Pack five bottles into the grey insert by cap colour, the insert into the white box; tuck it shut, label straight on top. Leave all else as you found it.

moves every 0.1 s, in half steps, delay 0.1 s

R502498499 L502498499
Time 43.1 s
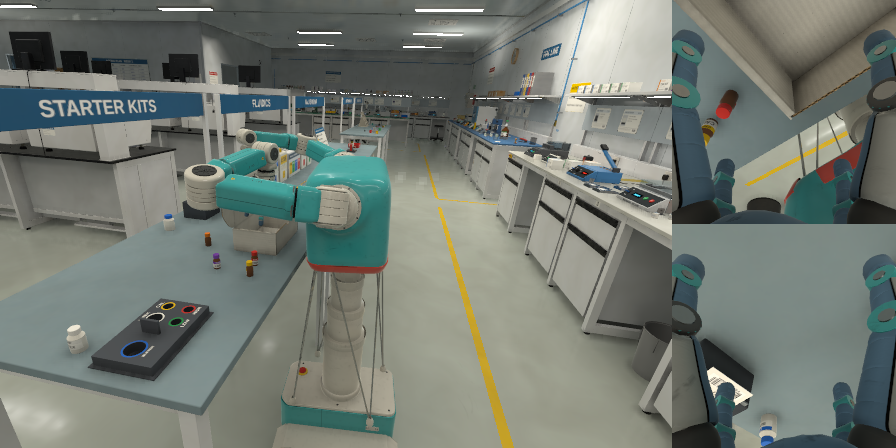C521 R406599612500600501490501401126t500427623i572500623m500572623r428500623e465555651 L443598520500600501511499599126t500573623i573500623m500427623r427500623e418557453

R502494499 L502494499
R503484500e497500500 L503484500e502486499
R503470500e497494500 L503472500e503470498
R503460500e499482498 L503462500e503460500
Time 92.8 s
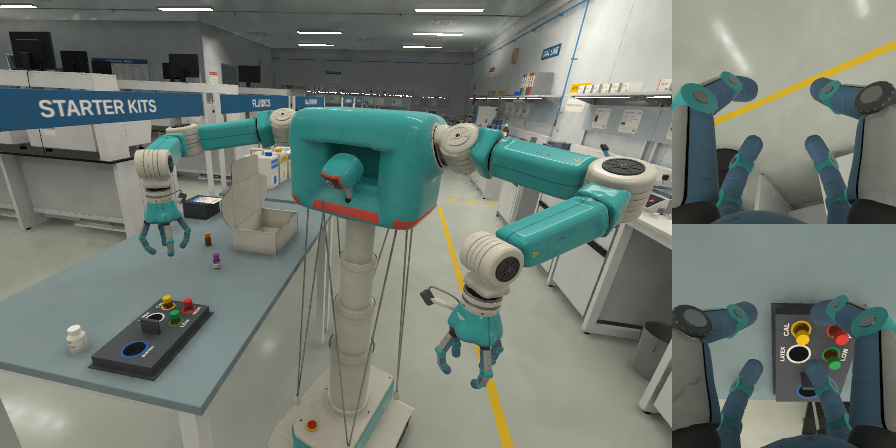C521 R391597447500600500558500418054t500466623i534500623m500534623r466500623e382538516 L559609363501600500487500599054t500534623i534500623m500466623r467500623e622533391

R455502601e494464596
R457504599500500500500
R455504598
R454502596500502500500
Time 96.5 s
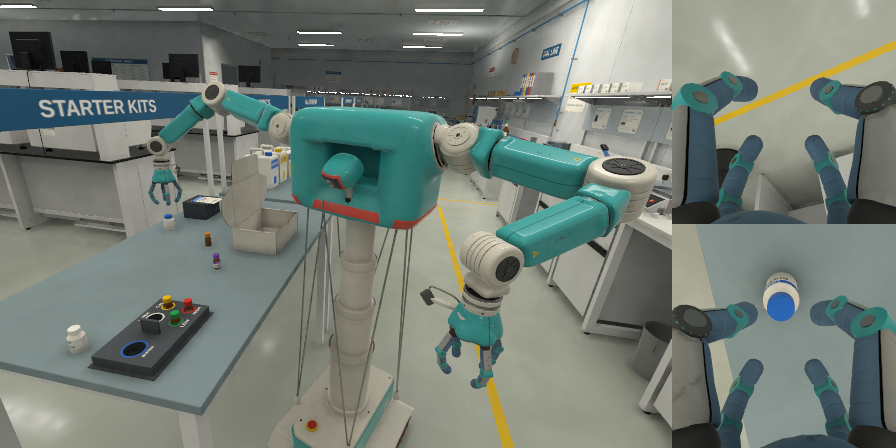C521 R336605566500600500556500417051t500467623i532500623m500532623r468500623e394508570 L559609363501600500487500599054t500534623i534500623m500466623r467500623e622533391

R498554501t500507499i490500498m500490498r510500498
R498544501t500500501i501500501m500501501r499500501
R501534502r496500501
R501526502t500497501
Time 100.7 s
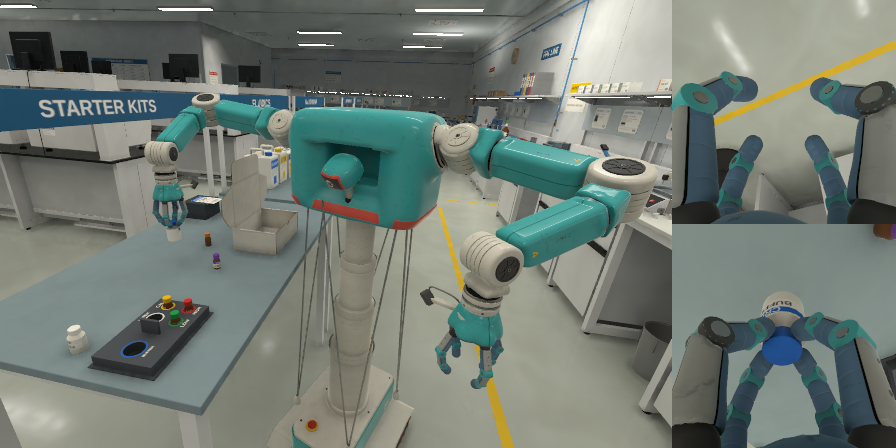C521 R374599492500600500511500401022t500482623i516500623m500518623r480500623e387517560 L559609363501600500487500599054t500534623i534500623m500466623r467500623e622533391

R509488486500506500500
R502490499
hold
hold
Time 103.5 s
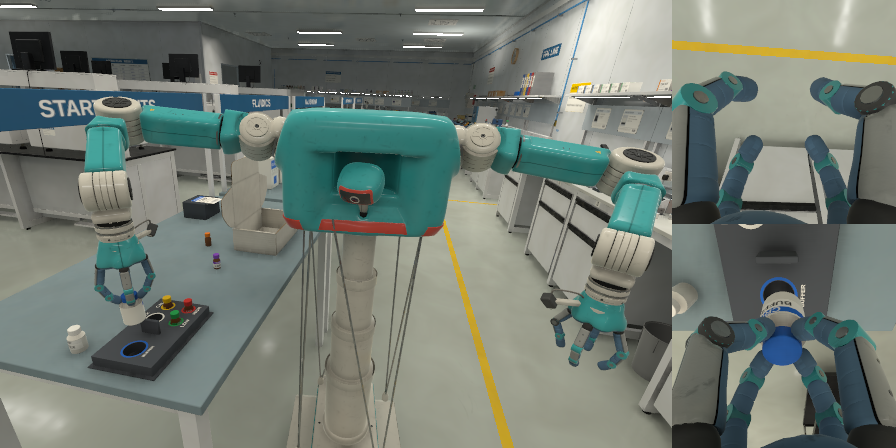C521 R398597391500600500556500417022t500482623i517500623m500518623r481500623e372520454 L619609374500600500440500580054t500534623i534500623m500466623r467500623e660533428

Rm498482491
Rm498482491
Rm498482491
Rm498482491
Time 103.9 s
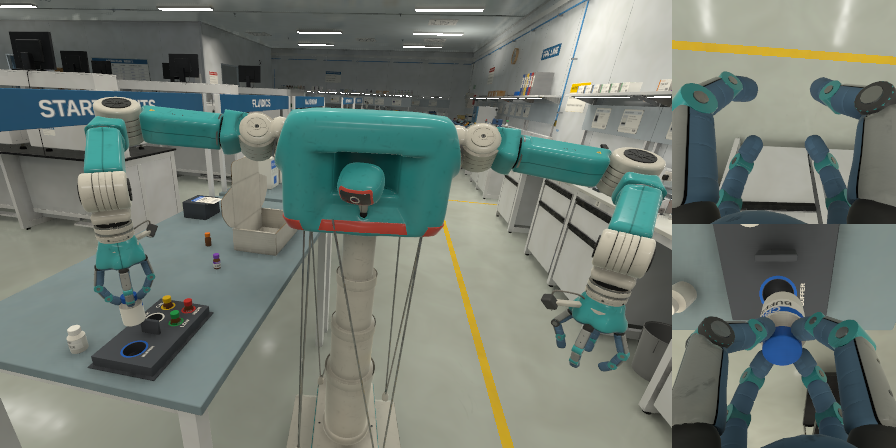C521 R398597391500600500556500417022t500482623i517500623m500518623r481500623e372520454 L619609373500600501440500580054t500534623i534500623m500466623r467500623e660533428

Rm498482491
Rm498482491 B500500500
R500504500m498482491
R500512497m498482491
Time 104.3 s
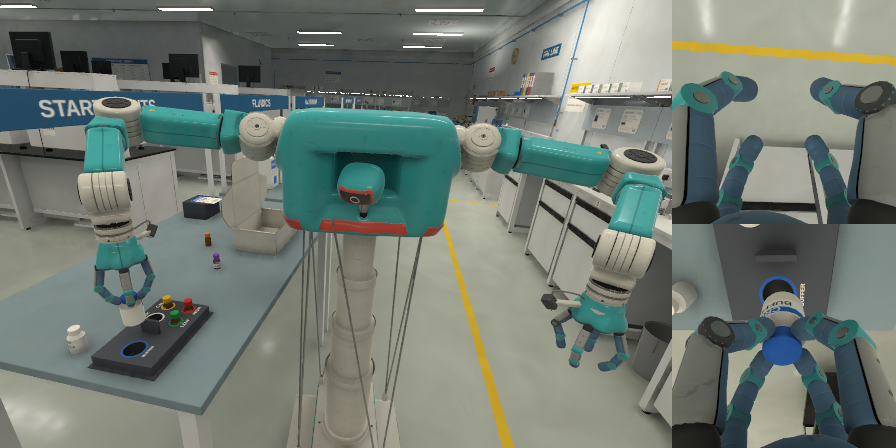C521 R398598391500600500556500417022t500482623i517500623m500518623r481500623e372520454 L619609373500600501440500580054t500534623i534500623m500466623r467500623e660533429

R501526492500498500500m498482491
R504540485500496500500m498482491
R502538486500496500500m498482491
R501528492m498482491
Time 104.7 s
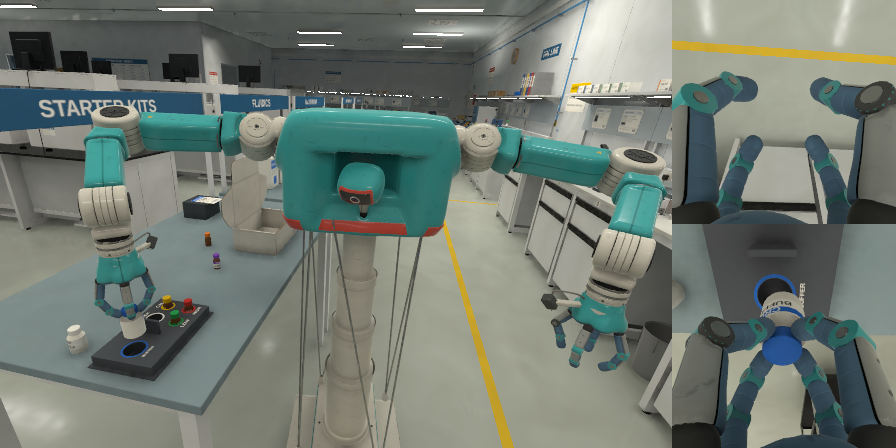C521 R399605388500600500557500418022t500482623i517500623m500518623r481500623e372524451 L619609373500600501440500580054t500534623i534500623m500466623r467500623e660533428

R500514497m498482491
Rm498482491
Rm498482491
Rm498482491
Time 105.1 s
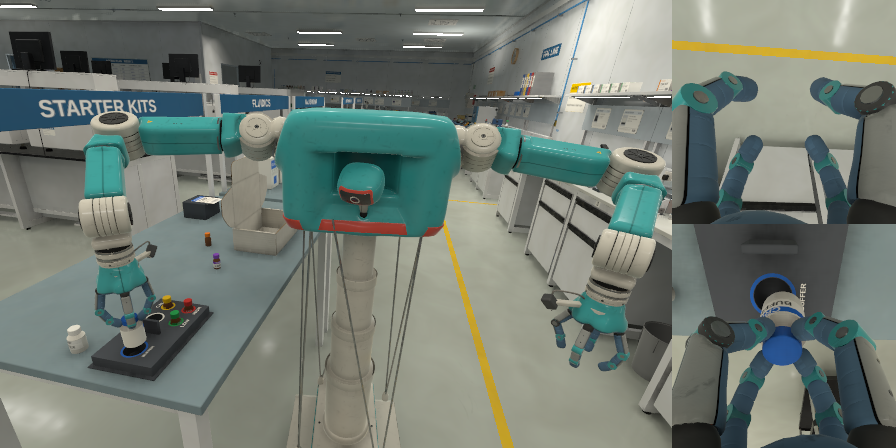C521 R398608387500600500558500418022t500482623i517500623m500518623r481500623e373528449 L619609373500600501440500580054t500534623i534500623m500466623r467500623e660533428

Rm498482491
Rm498482491
R500498503m498482491
R498502504m498482491
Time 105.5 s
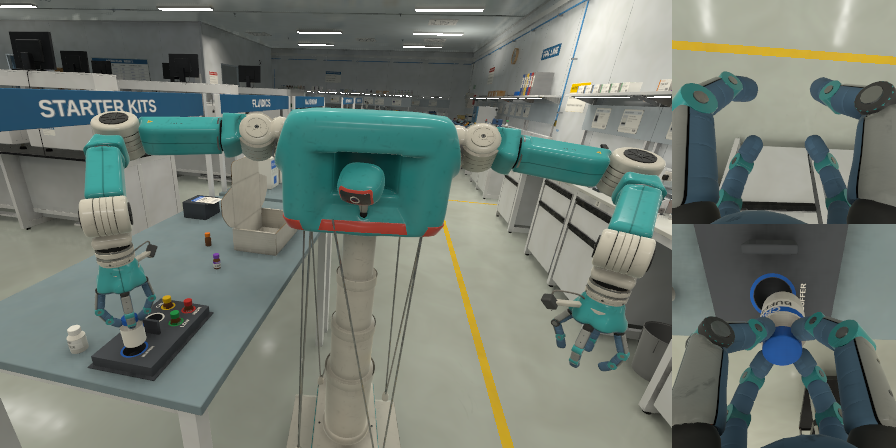C521 R398608387500600500558500418022t500482623i517500623m500518623r481500623e373528449 L619609373500600501440500580054t500534623i534500623m500466623r467500623e660533428

R496504505m498482491
R494506505m498482491
R494506505m498482491
R495506504m498482491r518500490
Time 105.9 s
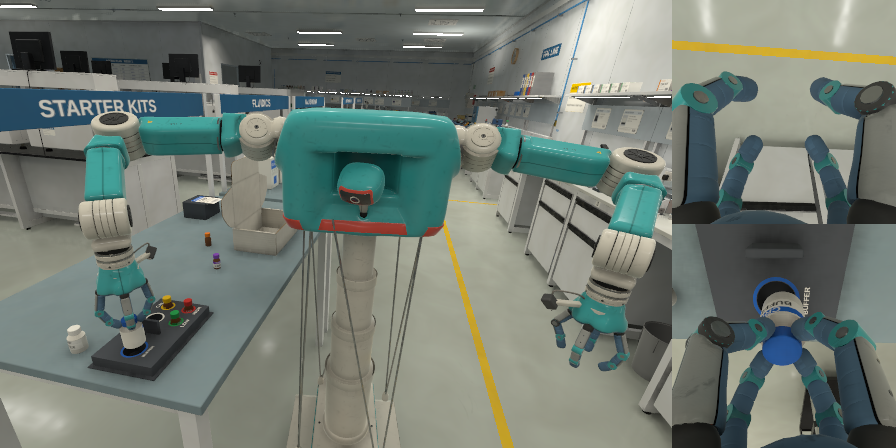C521 R397609388500600500558500418022t500482623i517500623m500518623r481500623e373528450 L619609373500600501440500580054t500534623i534500623m500466623r467500623e660533428

R495508504m498482491
R498508504m498482491
R498508504m498482491r517500491
R498508504m498482491
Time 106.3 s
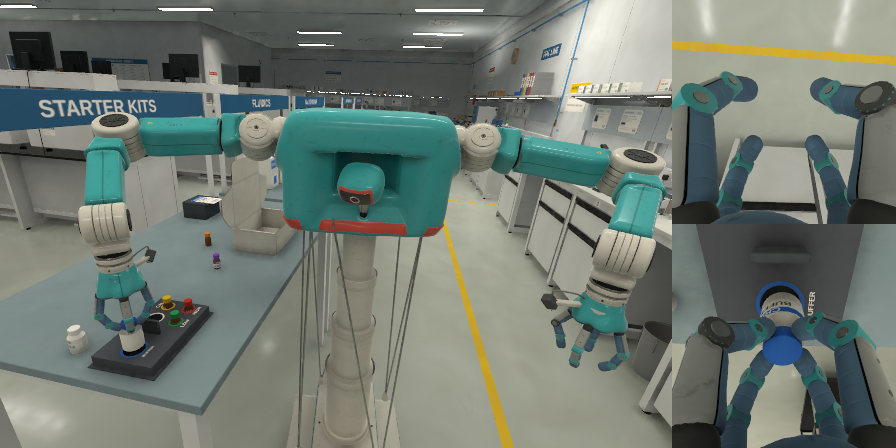C521 R397612389500600500558500418022t500482623i517500623m500518623r481500622e373529450 L619609373500600501440500580054t500534623i534500623m500466623r467500623e660533428

R497508502m498482491
R498508501m498483491
R498508501m498483491
R500508503i484500492m498483491
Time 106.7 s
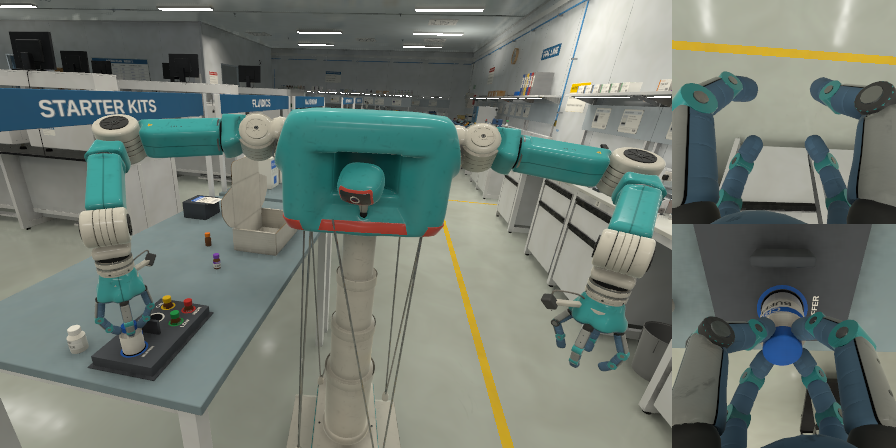C521 R396614389500600500558500418022t500482623i517500623m500518623r481500623e373530450 L619609373500600501440500580054t500534623i534500623m500466623r467500623e660533428

R500508503m498483491
R501510502m498483491
R501510502m498483491
R500508500m498483491
